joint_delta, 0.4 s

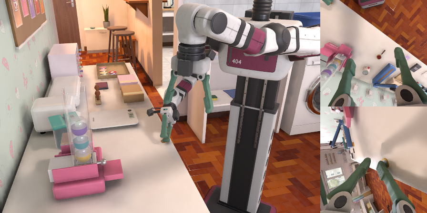R joints -37 23 106 -88 26 24, 309 -249 28, 82 33 -46, -51 6 -86, 17. L joints 98 -1 21 -160 110 -149, 542 -47 311, 2 -1 -100, -6 100 -1, 100. Torso joints 765. Camera 1128 224 597, -78 -47 -42, -52 86 0

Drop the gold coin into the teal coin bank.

R396492510709415322501 L506500487500493499500
